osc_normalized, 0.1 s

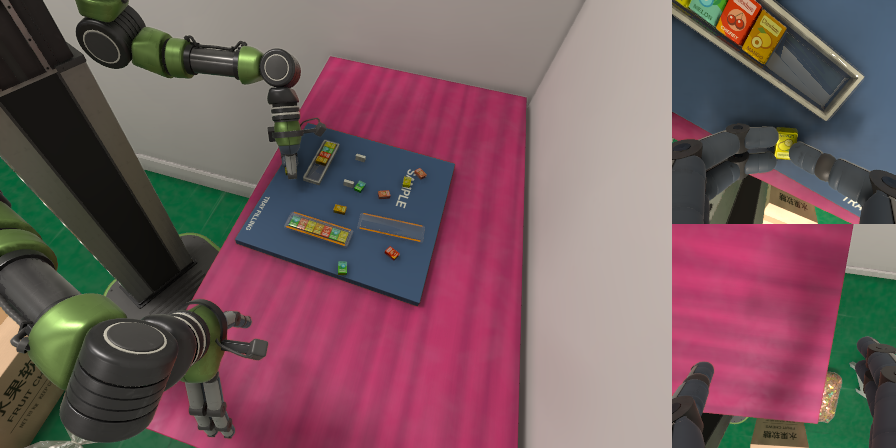R 646 -96 149, 15 7 -99, 58 -81 3, 126, tips 0 -75 146, 12 74 147, -12 74 147. L 354 313 26, 0 0 -100, 77 -64 0, 9, tips 0 13 128, 12 -13 130, -12 -13 130. Base. Camera 833 -123 716, -35 46 -82, 76 65 4

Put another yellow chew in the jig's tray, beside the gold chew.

[0.000, 0.000, 0.000, 0.000, 0.000, 0.000, -1.00, 0.000, 0.000, 0.000, 0.000, 0.000, 0.000, 0.000, 0.000, 0.000, 0.000, 0.002, 0.026, 0.000, 0.000, 0.000, 1.00, 0.000, 0.000, 0.000, 0.000, 0.000, 0.000, 0.000, 0.000, 0.000, 0.000, 0.000, 0.000]
